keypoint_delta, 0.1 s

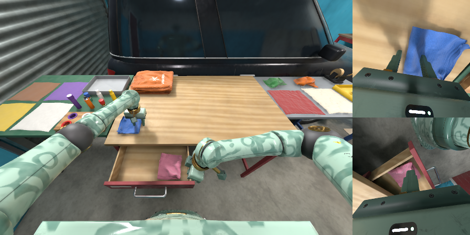R 61 553 162, -22 98 0, -29 -6 -96, 0. L -234 581 457, -4 100 0, -100 -4 -1, 48. Base. Head 0 49. Camera 1396, 0 75 66, 100 0 0

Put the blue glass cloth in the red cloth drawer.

R505500495495499500498500499 L500501499 B500500500 E500499
